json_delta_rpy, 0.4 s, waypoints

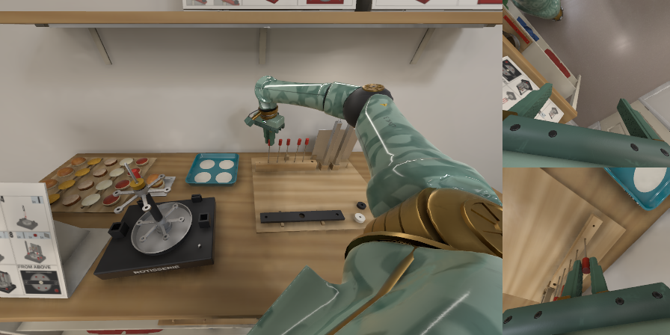R 528 -503 1069, 2 -18 -98, 99 13 0, 13. L 449 601 1246, 0 0 -100, -1 100 0, 110. Base. Head -40 40. Camera 116 -55 1429, 59 -50 -64, -65 -76 0

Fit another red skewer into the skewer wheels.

{"right": {"position": {"x": 0.3, "y": 0.3, "z": 14.5}, "grip": 0.00}, "left": {"position": {"x": 0.2, "y": 0.1, "z": -0.2}}, "base": {"forward": 0.0, "left": -0.1, "turn_left": 0.0}}
